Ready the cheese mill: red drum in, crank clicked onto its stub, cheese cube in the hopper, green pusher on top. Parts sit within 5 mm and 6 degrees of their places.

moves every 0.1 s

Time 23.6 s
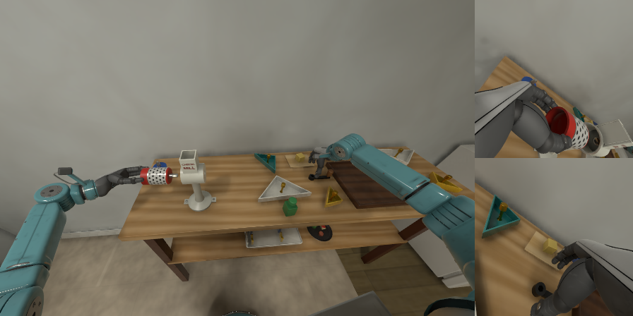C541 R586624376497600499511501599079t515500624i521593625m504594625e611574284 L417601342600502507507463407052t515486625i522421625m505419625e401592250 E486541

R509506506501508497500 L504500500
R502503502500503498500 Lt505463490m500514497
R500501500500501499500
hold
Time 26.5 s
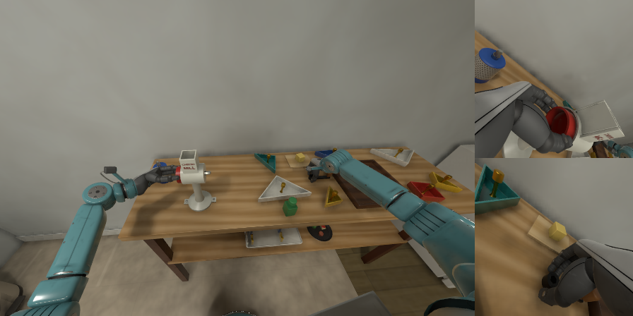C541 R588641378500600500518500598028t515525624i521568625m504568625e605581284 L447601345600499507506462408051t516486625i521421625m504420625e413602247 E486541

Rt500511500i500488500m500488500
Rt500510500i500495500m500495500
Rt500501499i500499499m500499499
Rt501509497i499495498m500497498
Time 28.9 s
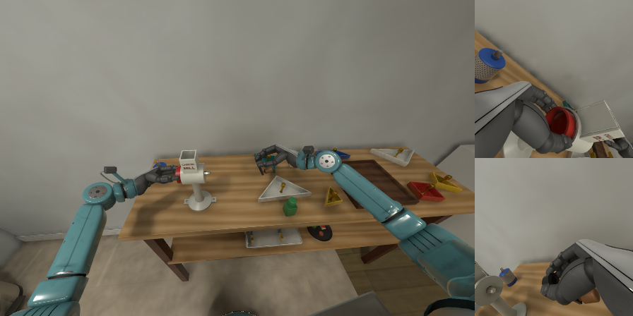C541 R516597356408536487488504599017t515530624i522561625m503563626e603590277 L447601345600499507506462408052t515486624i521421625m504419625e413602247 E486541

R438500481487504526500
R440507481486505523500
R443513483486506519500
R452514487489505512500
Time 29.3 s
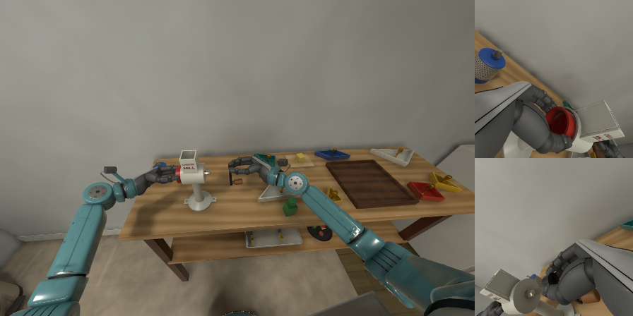C541 R495599350401507490491518598017t515530624i522561625m503563626e587603273 L447601345600499507506462408052t515486624i521421625m504419625e413602247 E486541

R463510491494503507500
R477505496497502503500t501516495
R487502498t501515496
hold
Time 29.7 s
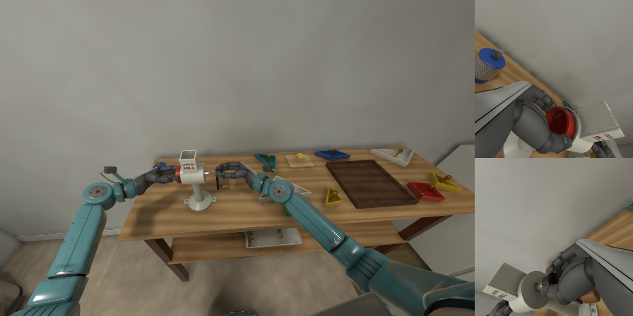C541 R483601347400500493493524597017t515530624i522561625m503563626e577608270 L447601345600499507506462408052t515486624i521421625m504419625e413602247 E486541

hold
hold
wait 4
R501501501
hold
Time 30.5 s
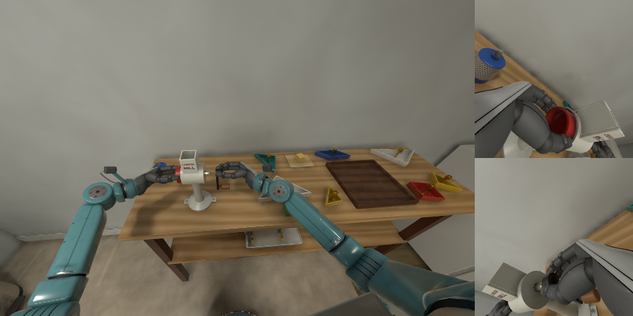C541 R483601348400500493493524597017t515530624i522560625m503563626e577608271 L447601345600499507506462408052t515486624i521421625m504419625e413602247 E486541

R500500500
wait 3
R499500500
R497500500500500499500
R495499500 Lt504463490
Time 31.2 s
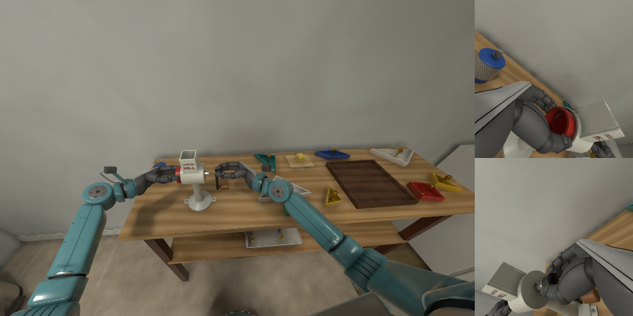C541 R482601347400501493493524597017t515530624i522560625m503563626e576608271 L447601345600499507506462408052t515486624i521421625m504419625e413602247 E486541

R495499500499500498500
R495499500m501491496
R494499500
R494499499500500499500
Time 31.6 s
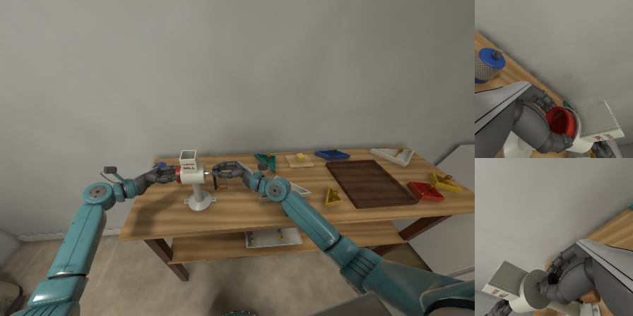C541 R480601347400502493494525597017t515529624i522560625m504563625e574608271 L447602345600499507506462408052t516486625i521421625m504420625e413602247 E486541

R494500499
R494500499
R494500500
R495500500
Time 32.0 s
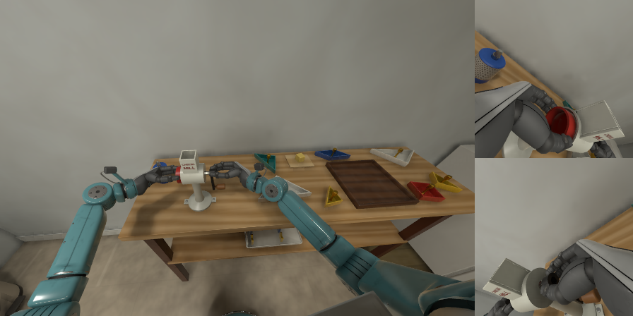C541 R478601347400503493494525597017t515529624i522560625m504563625e572609271 L447602345600499507506462408052t516486625i521421625m504420625e413602247 E486541

R495500499
R494500499
R494499499
R495499499
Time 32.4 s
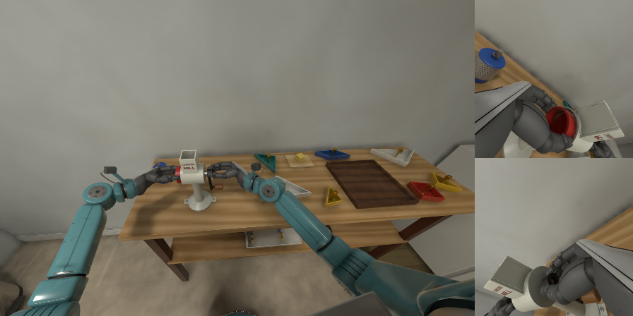C541 R475601347400503493494525597017t515529624i522560625m504563625e569609271 L447602345600499507506462408052t516486625i521421625m504420625e413602247 E486541

R496500500
hold
hold
Lt502463490
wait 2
Lt501481497i500512499m500507499
Lt501500500i500501500m500501500
Lt500501500i500499500m500499500
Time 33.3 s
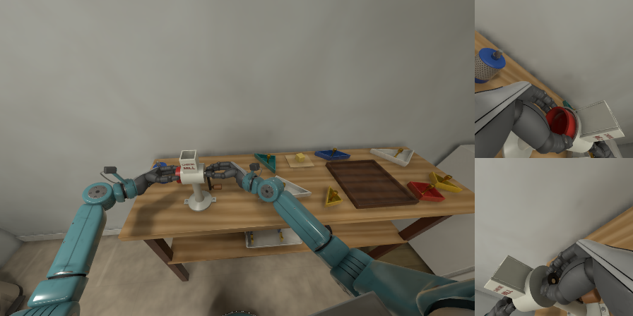C541 R475601347400503493494525597017t515529624i522560625m504563625e569609271 L447602345600499507506462408053t516488625i521420626m504419625e413602247 E486541

Lt500501500i500498500m500498500
Lt500501500i500498500m500498500
Lt500502500i500498500m500497500
Lt500509500i500492500m500492500
Lt499507500
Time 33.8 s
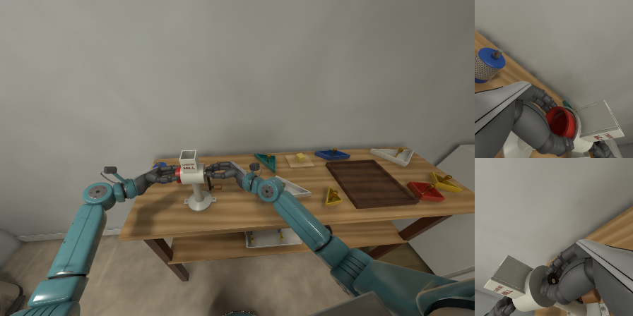C541 R475601347400503493494525597017t515529624i522560625m504563625e569609271 L447602345600499507506462408062t516492625i521415626m504414625e413602247 E486541

Lt499504500i500496500m500497500
hold
L499500500t500499500
L497500500
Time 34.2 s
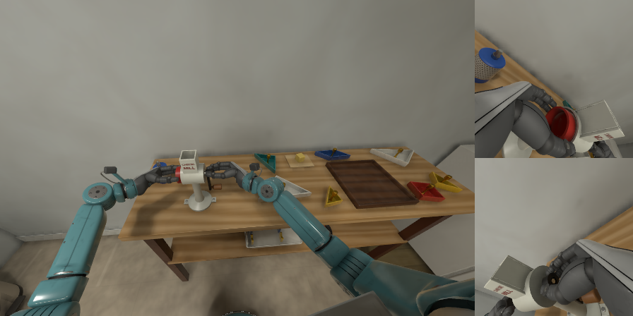C541 R475601347400503493494525597017t515529624i522560625m504563625e569609271 L446602345600499507506462408070t515496625i521411626m504411626e413602247 E486541

L493500499
L489501498500499501500t500499500
L488502498
L491501498
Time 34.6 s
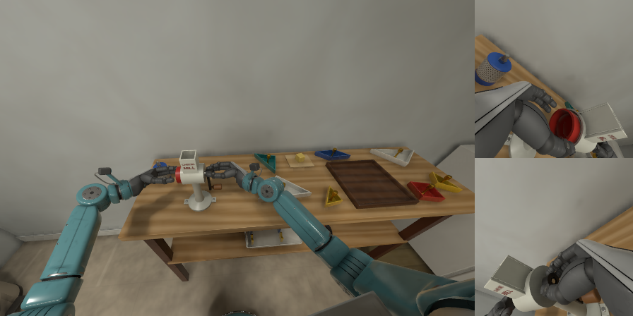C541 R475601347400503493494525597017t515529624i522560625m504563625e569609271 L443602344600500508507462408069t515495625i521411626m504411626e411601247 E486541

L495500499
L498500500
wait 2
Rt501520494i498490497m501490496 Lt500498500i500502500m500503500
Rt502530488i498483493m501487494 Lt500493500i500508500m500508500
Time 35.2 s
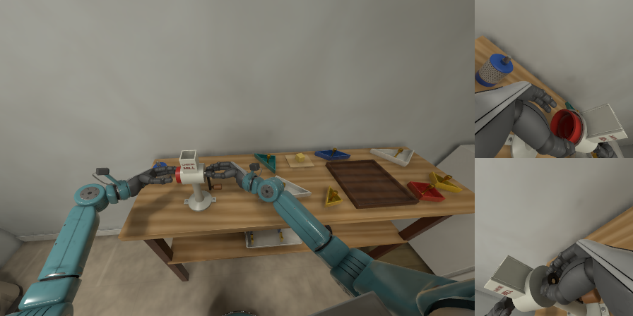C541 R475601347400503493494525597017t515529624i521560625m504563625e569609271 L441602344600500508507462408068t515495625i521412626m504412626e411601246 E486541

Rt503532487i499482493m501486494 Lt500489500i500511500m500512500
Ri499481492m501485493 Lt500489500i500511500m500512500
Rt503532487 Lt500490500i500505500m500505500
Lt500497500i500506500m500505500
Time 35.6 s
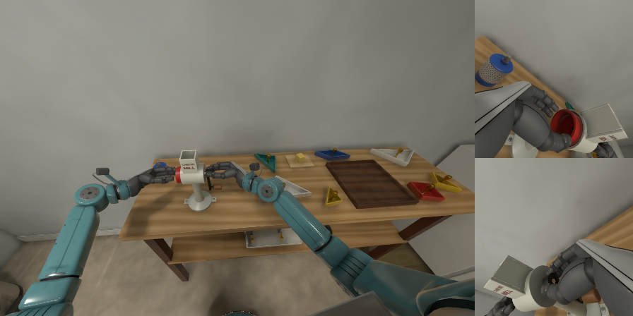C541 R475601347400503493494525597016t515530624i521559625m504563625e569609271 L441602344600500508507462408046t515484625i521423626m504424626e411601246 E486541

Lt500497500i500504500
Lt500498499i500504499m500503499
Lt501487497i500509498m500505498
L501500500t500499500i501500500m500500499
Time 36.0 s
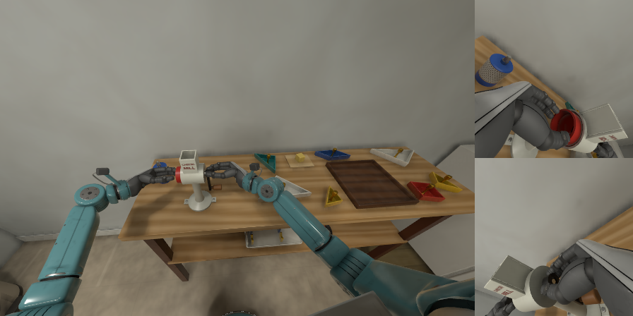C541 R475601347400503493494525597016t515530624i520560625m504562625e569609271 L442602344600500508507462408037t515480624i521428625m504428625e411601246 E486541

L502500500i500498501m500499501
R498500499 L505500500
R496500499 L508500501
R493500499 L509500501
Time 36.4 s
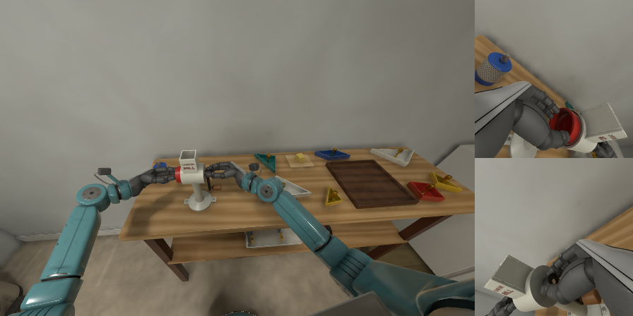C541 R474601347400503493494525597016t515530624i520560625m504562625e568609271 L443602344600500508507462408036t515479624i521428626m504428625e411601246 E486541

R489500499t504536483i500479491m501484492 L512500501m500499500
R485500498t504540480i500477489m501483492 L515500501i500498500
R482500496t506544476i499473486 L518500501500501500500i501497500m500497501
R482500496m500483493 L519501501i501496500
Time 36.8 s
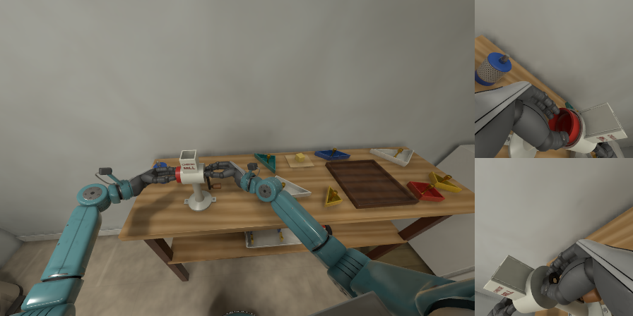C541 R473601348400504494495524597015t515530624i521558624m505562625e567609272 L443602344600500509508462408035t514479624i521430625m504429624e411602247 E486541

R482500496 L520501502i501495501m500496502
hold
Lt502500501i501494501m500495502
R484500497 L518501501i501493501
R488500497 L515501501t503500501
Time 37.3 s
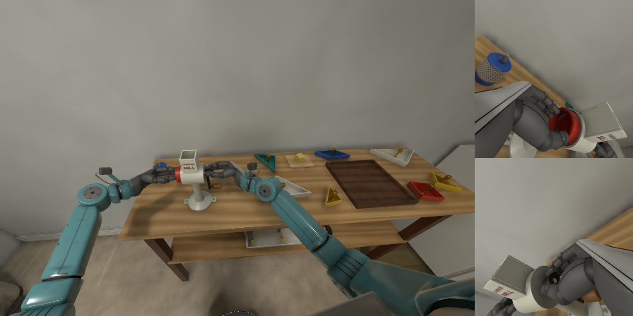C541 R473601348400504494495525597015t515530624i521558624m505562625e567609272 L443602344600500508508462408035t514478624i521429625m505429624e411601247 E486541

R492500497 L510501501t503501501i501493501m499494502
R497500498 L506501501i501493501
R499500498 L504501501i501493501m499494502
R500500498 L503501501t502502501i501493501
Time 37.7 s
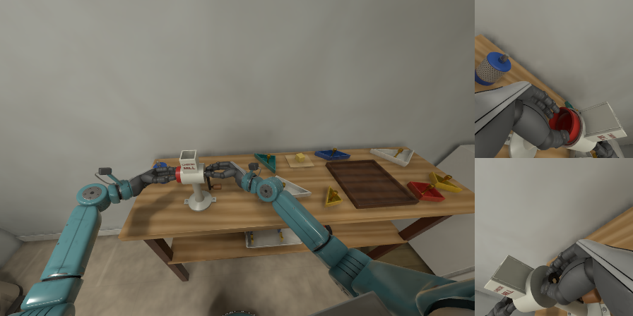C541 R474601347400503493494525597015t515531624i521558624m505562625e568609271 L443602344600500508507462408036t516478624i522427625m504427625e411601247 E486541

R499500499 Lt501503501m499495502
L503500501
hold
Li500494500
hold
Rt505538482i498477490m500485494 L503501501t500505500i500492500m500493501
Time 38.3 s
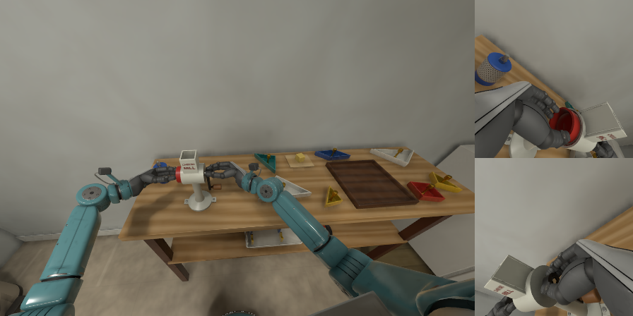C541 R474601347400503493494525597015t515530624i521558624m505562625e568609271 L443602344600500508507462408038t516479625i522425625m503427626e411601246 E486541

R500500500t503532487i499482492m500488495 L502501501t500506500m501492501
Rt503527490i498485494m500489496 L500500500i499500500
R501499500t502524491i497488495m500490496 L497499500i500504500
R502499500t501517495i497492497m500492497 L496500500t500499500i500505500
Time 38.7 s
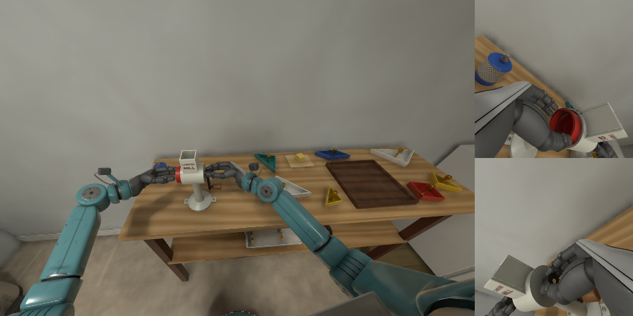C541 R474601347400503493494525597016t515530624i522558625m505563625e568609271 L442602344600500508507462408049t516485625i521421626m504420626e411601246 E486541

R502500500t501514496i499493498m500494498 L495500500t499497500m500502500
R502500500 Lt499497499m500505499
Rt502516495i499492497
Rt501514496i499493497
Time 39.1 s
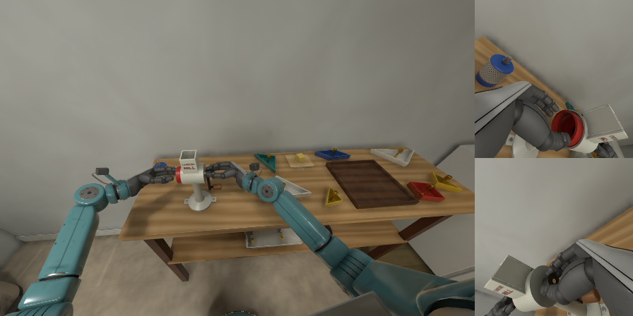C541 R474601347400503493494525597017t515529624i522559625m504563626e568609271 L441602344600500508507462408043t515482624i521424626m504423626e411601247 E486541

Rt501515496i499492497
Rt502516495i499491497m500493497
Rt502517495
hold
hold
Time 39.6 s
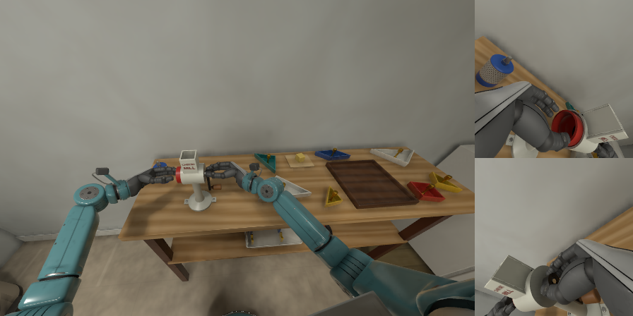C541 R474601347400503493494525597017t515530624i521560625m504563626e568609271 L441602344600500508507462408042t515481624i521424626m504424625e411601247 E486541

hold
L501500500
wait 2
Rt501508498i500495499m500496499 Lt500506500i500494500m500494500
Rt499500500i500499500m500499500 Lt500510500i500490500m500491500
Rt500499500i500501500m500501500
Rt500499500i500502500m500502500
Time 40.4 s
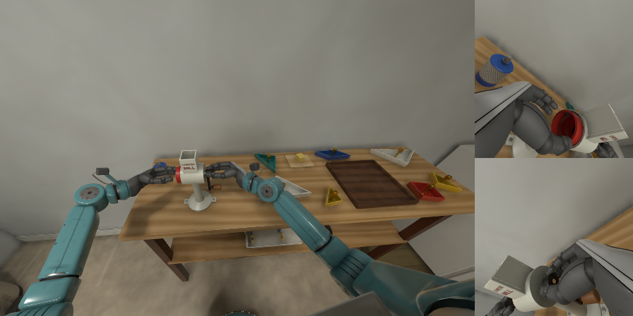C541 R475601347400503493494525597019t515528625i521561626m503564626e568609271 L441602344600500508507462408058t515489624i521416626m504417626e411601247 E486541

Rt500498500i500502500m500502500 Lm500498500
Rt500498500i500503500m500503500
Rt500492499i499511499m500508499
Rt500488500i500515500m501512499
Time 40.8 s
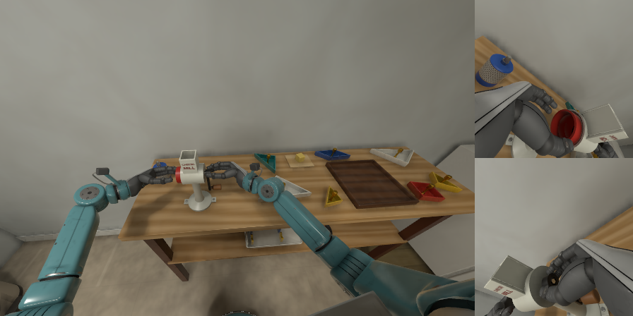C541 R475601347400503493494525597027t515525624i521565625m503568626e569609271 L441602344600500508507462408062t515491624i521415626m504415625e411601247 E486541

Rt500484500i500518500m501515499
Rt500489500
Rm500506500
hold
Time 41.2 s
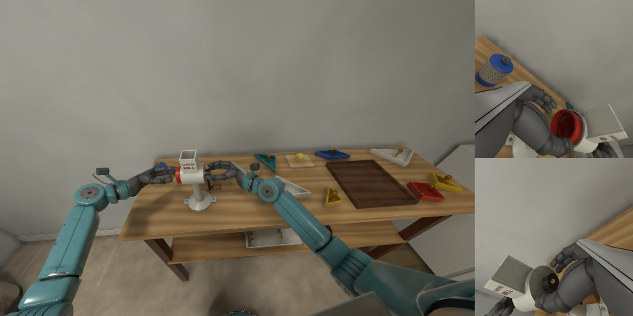C541 R475601347400503493494525597056t515511624i521582625m504582625e569609271 L441602344600500508507462408062t515491624i521415626m504415625e411601247 E486541

hold
hold
L499500500
L497500500
R502500500 L492500499
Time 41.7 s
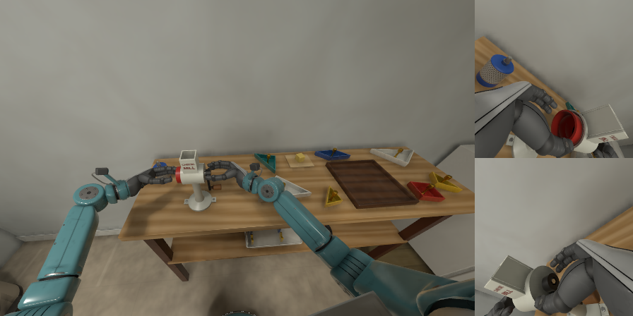C541 R475601347400503493494525597058t515510624i521583625m504583625e569609271 L441602344600500508507462408062t515491624i521415626m504415625e410601247 E486541

R505500500 L487500499
R513500501 L483500499
R522499502 L482500499
R531500505499502498500 L482500498
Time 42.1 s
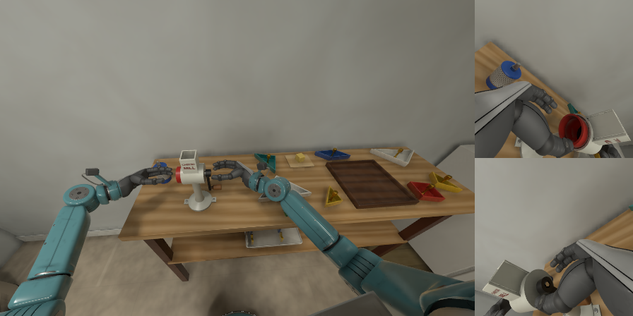C541 R480601347400503493494525597058t515510624i521583625m504583625e573608271 L435602343600500508507462408062t515491624i521415626m504415625e408599247 E486541

R538502510498505495500 L481499498
R544505516496509491500 L481499498
R550507522495512487500 L481500499
R553508525494515484500 L482500499
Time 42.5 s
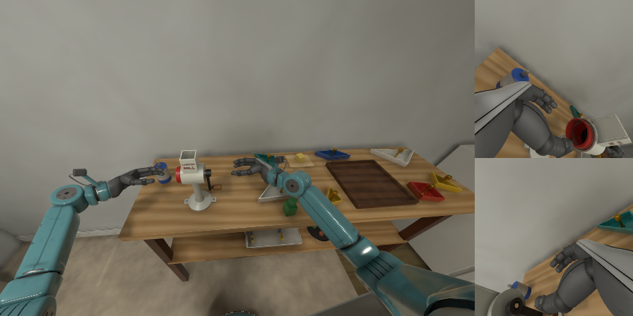C541 R501604355402518506512530595058t515510624i521583625m504583625e582607269 L426602343600500508507462408062t515491624i521415626m504415625e405597248 E486541

R554508527494516483500 L482500499
R554508528494516483500 L485501499
R554508528494516483500e512490510 L490501499
R553509528494517483500e510489513 L495500500
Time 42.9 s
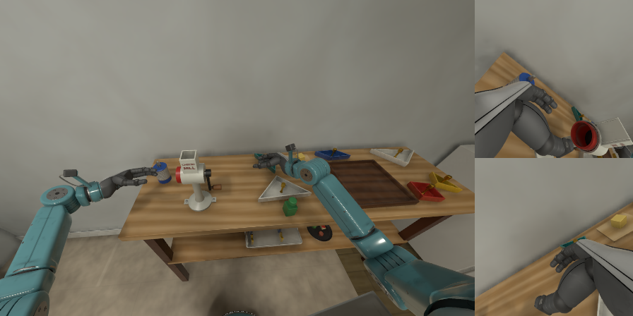C541 R524608368413542525540532586058t515510624i521583625m504583625e587604271 L420602342600500508507462408062t515491624i521415626m504415625e403595249 E486541

R553509528494517483500
R552508528493517483500
R552509528493516483500
R552509528494516483500
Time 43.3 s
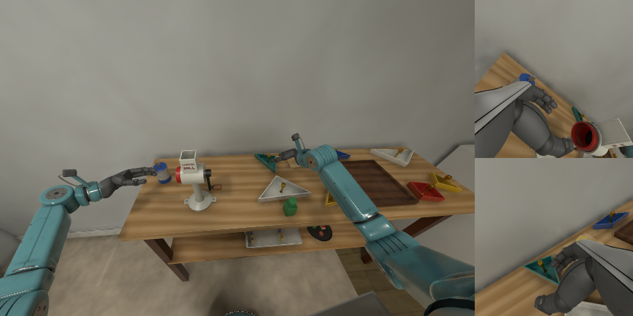C541 R546613380433564539566526570058t515510624i521583625m504583625e589599278 L420602342600500508507462408062t515491624i521415626m504415625e402594249 E486541

R552509529494516483500
R552509529494516483500
R551509529494516483500e495482526
R550510528494516483500e492480527
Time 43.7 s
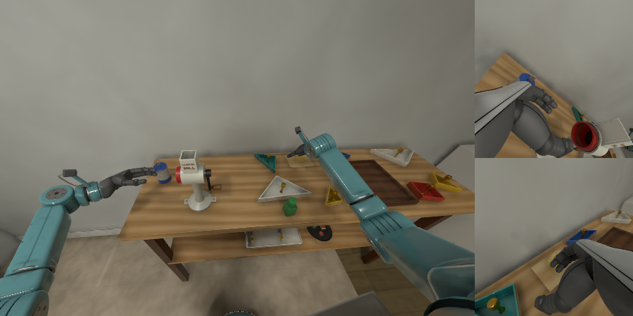C541 R569617392460580545585513551058t515510624i521583625m504583625e587593287 L420602342600500508507462408062t515491624i521415626m504415625e402594249 E486541

R549509528494516483500e488479528
R540508523495513486500
R527505516497509490500
R513503509499505495500
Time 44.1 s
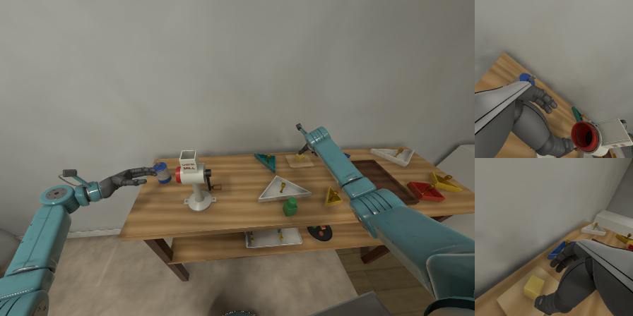C541 R585620400482588544593501536058t515510624i521583625m504583625e583585297 L420602342600500508507462408062t515491624i521415626m504415625e402594249 E486541

R504501503
R501501500500500499500
R500500500
hold
hold
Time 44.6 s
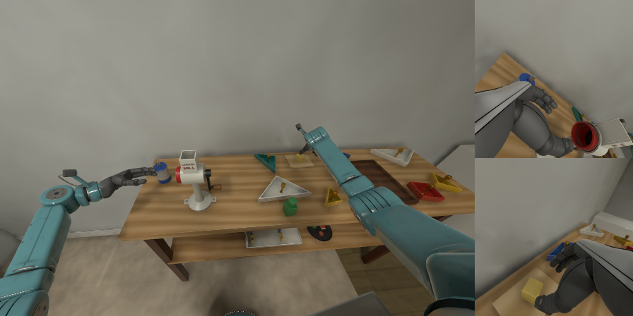C541 R585620401484588544594500535058t515510624i521583625m504583625e582584298 L420602342600500508507462408062t515491624i521415626m504415625e402594249 E486541

R499503501
R499507503
R497514507
R496519510500499500500
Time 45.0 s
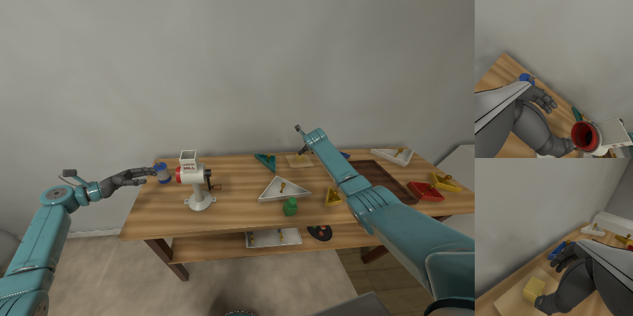C541 R585623402484588544594500535058t515510624i521583625m504583625e580584299 L420602342600500508507462408062t515491624i521415626m504415625e402594249 E486541

R496522511
R497522511
R496519510
R497515508
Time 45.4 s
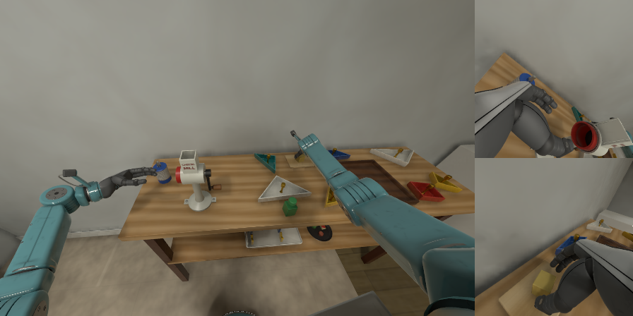C541 R584631406483588544593500536058t515510624i521583625m504583625e573581304 L420602342600500508507462408062t515491624i521415626m504415625e402594249 E486541

R498509505
R499505502
R500502501
hold
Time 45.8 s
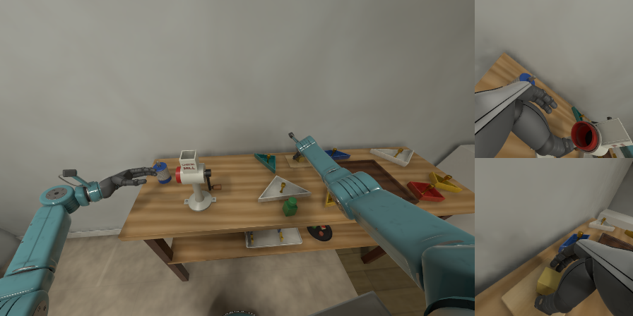C541 R583635408483588544593500536058t515510624i521583625m504583625e570579306 L420602342600500508507462408062t515491624i521415626m504415625e402594249 E486541

hold
hold
Rt500507500i500494500m500494500
Rt500512500i500489500m500489500
Rt500513500i500488500m500488500
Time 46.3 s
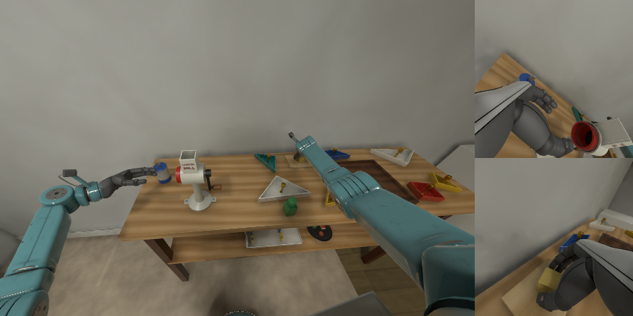C541 R583635408483588544593500536043t515518624i521576625m504576625e570579306 L420602342600500508507462408062t515491624i521415626m504415625e402594249 E486541

Rt500511500i500488500m500488500
Rt500509500i500495500m500495500
Rt500498500i500499500m500499500
Rt500502499i500498499
Rt501506499i499495499m500498499
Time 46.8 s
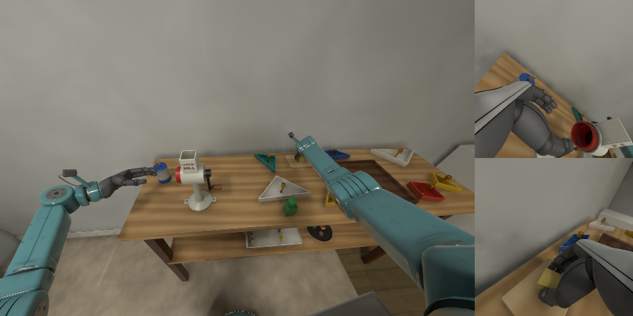C541 R583635408483588544593500536032t515522624i521569625m504570626e570579306 L420602342600500508507462408062t515491624i521415626m504415625e402594249 E486541

R500498500t501507499
R500495500t501508499i500495499m500496499
R499487499500499500500i500494499
R496477498500498500500m500496499
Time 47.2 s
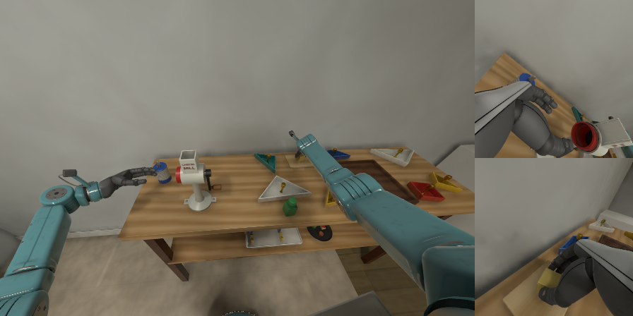C541 R582631408483588544593500537030t515523624i521568625m504569625e571580305 L420602342600500508507462408062t515491624i521415626m504415625e402594249 E486541

R488468494500495500500
R476464488500489500500
R465462482500484500500e521512485
R457461478500481500500
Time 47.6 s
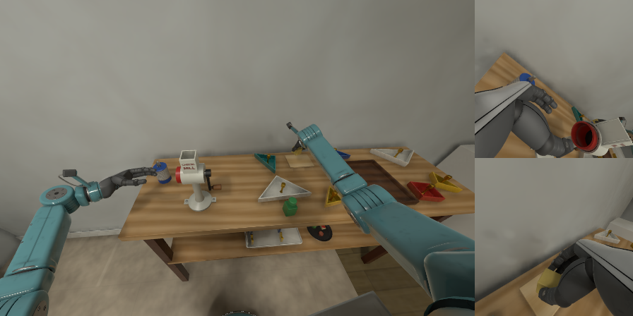C541 R571616402476588541586499552030t515523624i521568625m504568625e578584300 L420602342600500508507462408062t515491624i521415626m504415625e402594249 E486541

R453461476500480500500
R451462476499479501500
R450463476499479501500
R450463476500480500500e501496503
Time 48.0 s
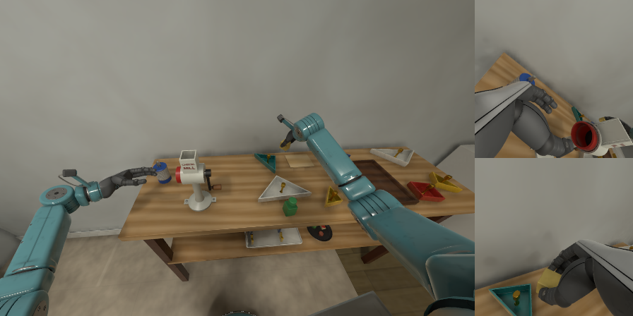C541 R551600392466588532567499574030t515523624i521568625m504568625e582586297 L420602342600500508507462408062t515491624i521415626m504415625e402594249 E486541

R449464475500480500500e497494506
R448466475500480500500t500508498e492493508
R446468475499481501500e487493510
R446469475499481501500
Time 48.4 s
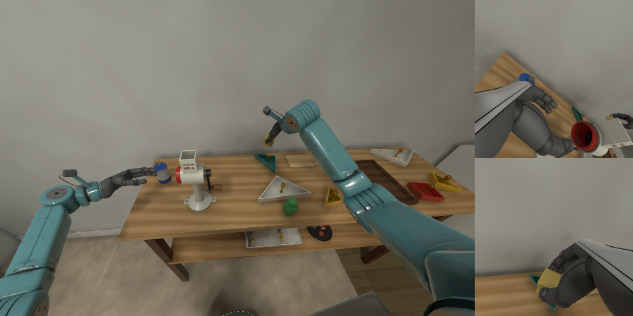C541 R529587381458588521545500589030t515523624i521568625m504568625e579584300 L420602342600500508507462408062t515491624i521415626m504415625e402594249 E486541

R445471474500482500500
R445473473500483500500
R444475473500483500500
R444476473500484500500
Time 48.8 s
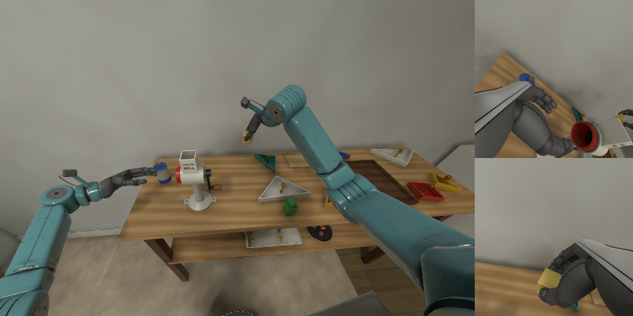C541 R506576369455588511522499598030t515523624i521568625m504568625e569581305 L420602342600500508507462408062t515491624i521415626m504415625e402594249 E486541

R443478473500485500500
R443480472499486501500
R442482472499487501500e468485509
R442484471500488500500e476475512
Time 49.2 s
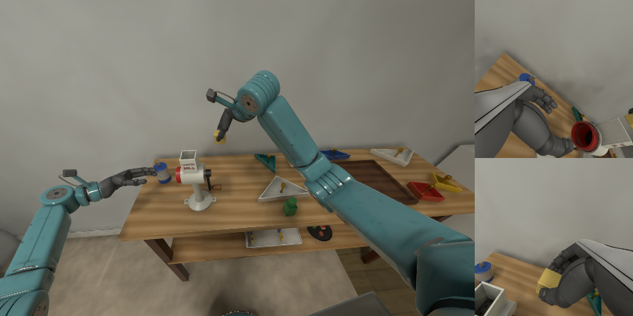C541 R482568357453588501502500600030t515523624i521568625m504568625e555576309 L420602342600500508507462408062t515491624i521415626m504415625e402594249 E486541

R443487472500490500500e482468514
R446491473500493500500e483467512
R456498478500495501500e484476507
R472506486500497501500e489492501
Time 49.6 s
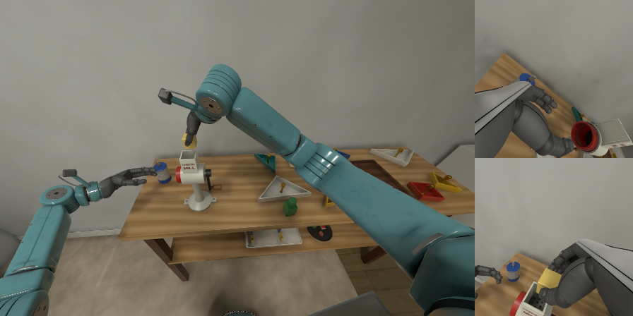C541 R462565347454589497492499600030t515523624i521568625m504568625e548563314 L420602342600500508507462408062t515491624i521415626m504415625e403594249 E486541

R487511494e495503498
R496510498
R499505500
R500502500
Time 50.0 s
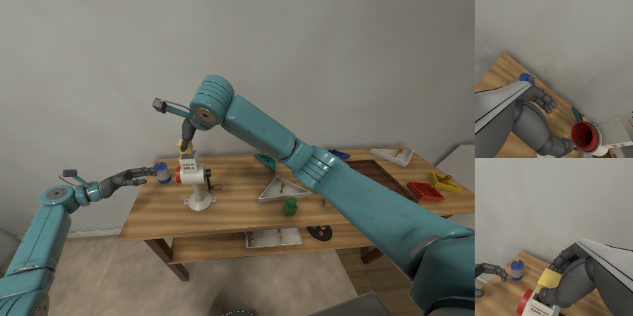C541 R459568346453588497492499600030t515523624i521568625m504568625e546564313 L420602342600500508507462408062t515491624i521415626m504415625e402594249 E486541

hold
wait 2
R500501500
R500503500
R501506500
